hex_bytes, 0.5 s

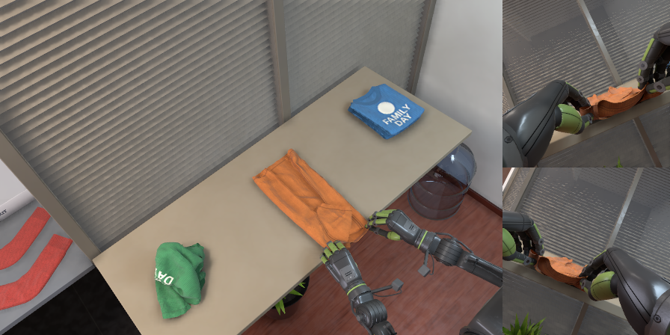R 220 1262 701, -74 57 35, -39 -79 48, 0, tips 16 46 121, 22 57 126, 4 56 125, -12 50 122, -27 52 109. L 109 1266 639, -21 58 79, 38 79 -48, 1, tips 16 -42 123, 21 -58 125, 3 -58 125, -12 -53 121, -28 -55 109. Base. Camera 1290, -9 79 60, 99 12 0

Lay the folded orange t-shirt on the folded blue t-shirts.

8626D872B6AB803778FFF8008008008008008008008008008008008008008008008338E275695780586AFFF800800800800800800800800800800800800800800800800800800
